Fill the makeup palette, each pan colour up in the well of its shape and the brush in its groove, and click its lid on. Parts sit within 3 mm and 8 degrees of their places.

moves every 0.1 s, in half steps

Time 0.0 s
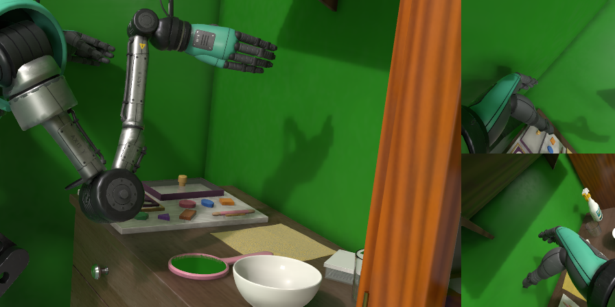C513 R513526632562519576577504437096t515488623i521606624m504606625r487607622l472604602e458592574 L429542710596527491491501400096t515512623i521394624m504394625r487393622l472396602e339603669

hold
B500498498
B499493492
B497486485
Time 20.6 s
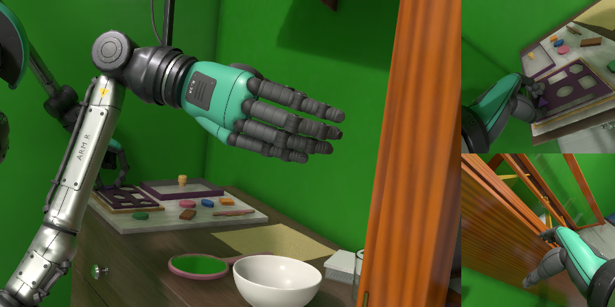C513 R526526448596519520520504402096t515488623i521606624m504606625r487607622l472604602e447592438 L442616682510599490415504447027t515473624i524432625m506431625r490460565l479461559e375506640

Lt500495499
Lt500495499m500502499l501500498
Li500501500m500502500r500500497l501499498
L501502502l500500498
L501492502r499499498l500500498
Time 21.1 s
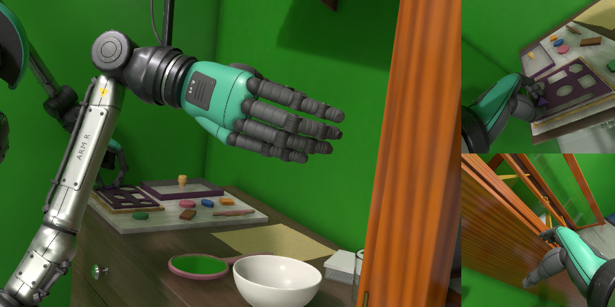C513 R526526448596519520520504402096t515488623i521606624m504606625r487607622l472604602e447592438 L441616682510599490415503447021t515469623i524434625m506434624r491460560l479460555e375506640

L506482500499498498500i500501500m500501500
L517472495499488498500t500505501i500499500m500499500r500502504l501502503
L530470492497478500500
L524480495497482500500m500499501
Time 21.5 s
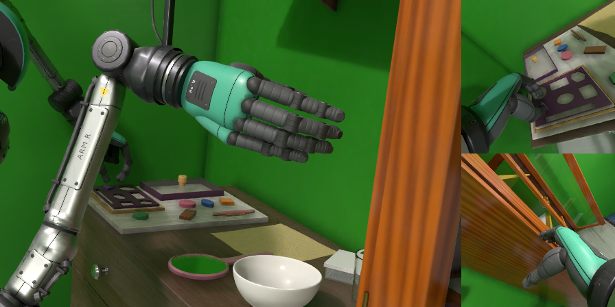C513 R526525448596519520520504402096t515488623i521606624m504606625r487607622l472604602e447592438 L445612681512599490420503440023t515471624i524433625m506434625r490461563l479462557e376503638

Lr500500502l500500502
L502500499r500499501
Lr500499501
Lr500499501l500499501
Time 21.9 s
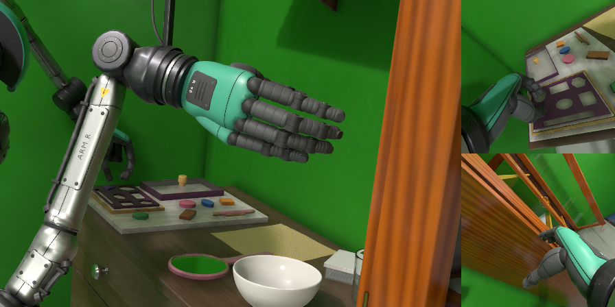C513 R526525448596519520520503402096t515488623i521606624m504606625r487607622l472604602e447592438 L446611681512599490422503437025t515473624i524433625m506433626r490461565l479462559e376502638

hold
L517492495499490498500
L542484490499476498500
L550482488497472497500
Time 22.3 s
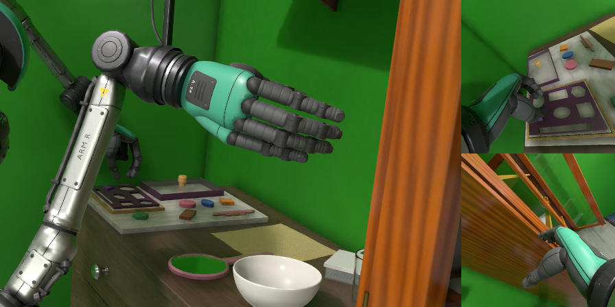C513 R526525448596519520520504402096t515488623i521606624m504606625r487607622l472604602e447592438 L452609679514599490430503429025t515473624i524433625m506433626r490460566l479461560e376503638

L543486489497476497500
L533490492499484498500
L523494496500490500500
L511498498500494500500
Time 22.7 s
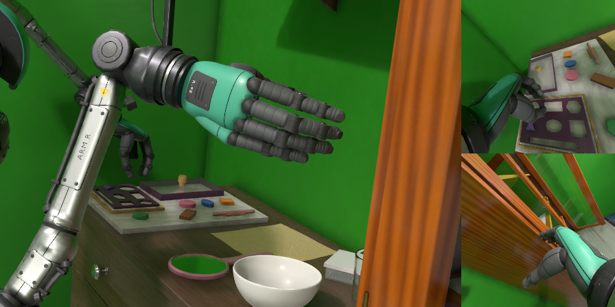C513 R527526448596519520520504402096t515488623i521606624m504606625r487607622l472604602e447592438 L458607678516598491438503422025t515473624i524433625m506433626r490460566l479461560e376505639

hold
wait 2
Lt500502501i500497501m500501499
Lt500511502i498490502m499512490
Lt500523502i497476502m499522473
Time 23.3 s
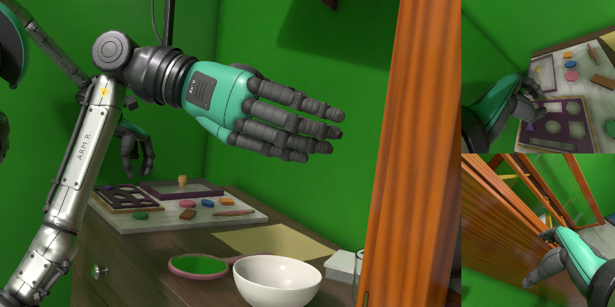C513 R527526448596519520520504402096t515488623i521606624m504606625r487607622l472604602e447592438 L459607678516598491438503421029t515476625i523429626m506437622r490460566l479461560e376505640

Lt500533499i494468499m500520460
Li495475497m501510463
Lt501515497i495487497m501502482
Lt500507498i497495498m501501494
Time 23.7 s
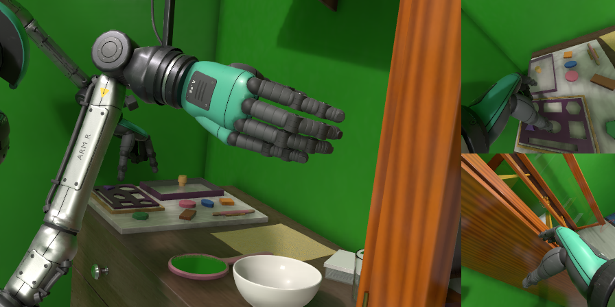C513 R527526448596519520520504402096t515488623i521606624m504606625r487607622l472604602e447592438 L459607678516598491438503421067t515508624i517396625m506457578r490460566l479461560e376505640

Lm500499496
hold
hold
hold
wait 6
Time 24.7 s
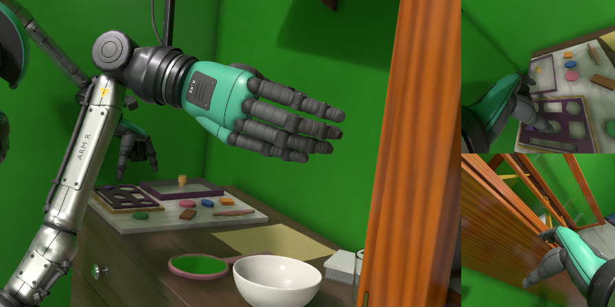C513 R527526448596519520520504402096t515488623i521606624m504606625r487607622l472604602e447592438 L459607678516598491438503421072t515512623i515394624m506456574r490460566l479461560e376505640

L509500498500496500500t500495501i500511502
L517502495499492498500t500490502i500516501
L529506493499484498500t500488501i500516496
L539510490497478497500t500489499i500512489
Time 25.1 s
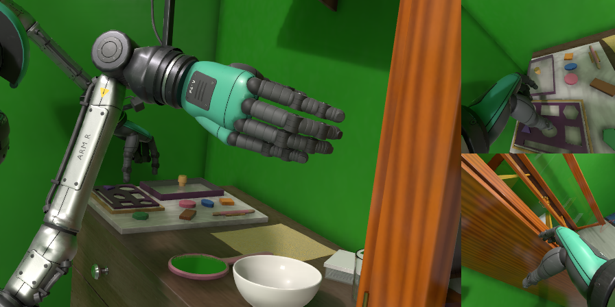C513 R527525448596519520520504402096t515488623i521606624m504606625r487607622l472604602e447592438 L462608677517598491444503417054t515503625i515411624m506456574r490460566l479461560e376509641

L552512486497470497500t500490494i501512484
L558512487497466497500t500489487i501510488
L559512485497464497500t500489484i501510494
L559512485499464496500t501490488i501509499
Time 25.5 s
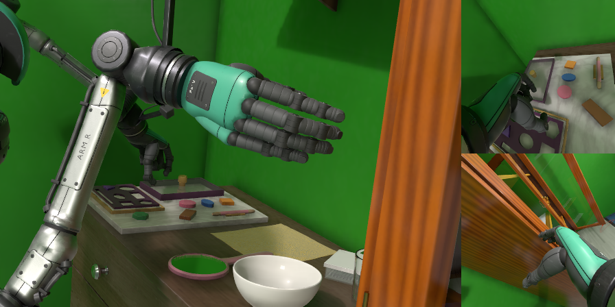C513 R527526448596519520520504402096t515488623i521606624m504606625r487607622l472604602e447592438 L472610675521597493462502408034t516489616i516424608m506456574r490460566l479461560e381521645

L561514484499464496500t501488494i501511500
L561514484499464496500t501490498i500505500
L561514484499464496500t501490499i501506499
L561512484500464494500t501493500i501505500
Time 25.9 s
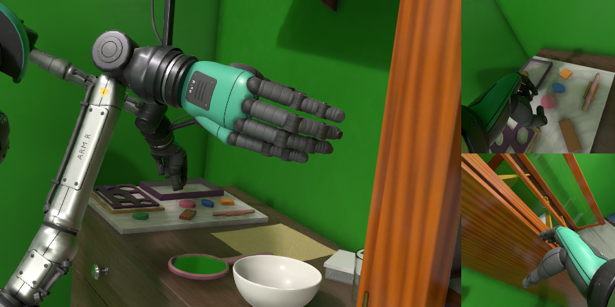C513 R527526448596519520520504402096t515488623i521606624m504606625r487607622l472604602e447592438 L487613671526597499492501400014t517474607i517435608m506456574r490460566l479461560e392539647

L561514484500464494500t501494500
L561514484500464494500t500503499i500502499
L559514483500464494500t500502499i501504498m500500497r500499498l500500498
L559514483502464496500t500499500i499500500m500500501r500499500l501500500
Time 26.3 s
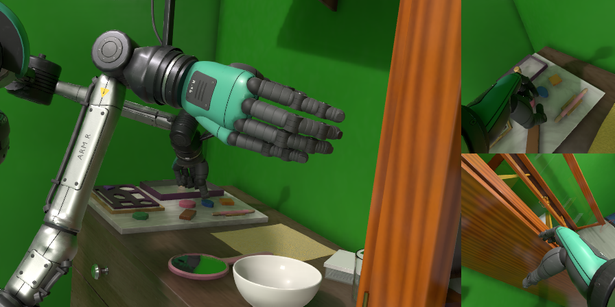C513 R527526448596519520520504402096t515488623i521606624m504606625r487607622l472604602e447592438 L499615668529596505516500401009t517472606i518439608m506456574r490460566l479461560e407555643

L558514484502466496500i499499501m500500501r500500501l500500501
L556512485502468496500t500496501l500500501
L548508488502474496500t500499499i500502499m500500499r499500500
L538506488502478496500t500498500i500500499m500500501
